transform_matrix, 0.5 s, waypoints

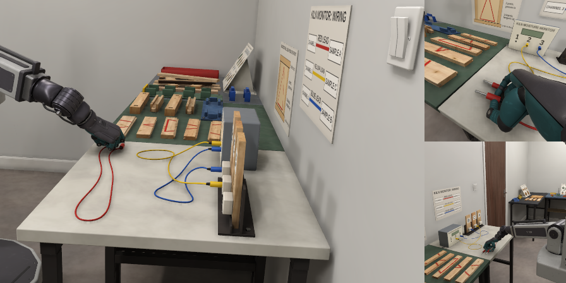R 591 47 4, -13 47 -88, 97 26 -1, 0, tips 18 36 104, 19 59 104, 7 32 71, -8 28 65, -17 31 57. Base. Camera 1142 -1339 467, -14 95 -28, 98 17 6
matrix: -0.222 0.966 -0.131 0.591 0.846 0.258 0.466 0.047 0.484 -0.008 -0.875 0.004; gripper: 0.000; thumb: 0.018 0.036 0.104; index: 0.019 0.059 0.104; middle: 0.007 0.032 0.071; ring: -0.008 0.028 0.065; little: -0.017 0.031 0.057
base: 0.000 0.000 0.000

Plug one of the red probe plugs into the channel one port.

matrix: 0.030 0.955 -0.294 0.616 0.886 0.111 0.450 0.055 0.463 -0.274 -0.843 0.066; thumb: 0.018 0.041 0.101; index: 0.020 0.053 0.101; ring: -0.008 0.029 0.063; little: -0.016 0.031 0.058
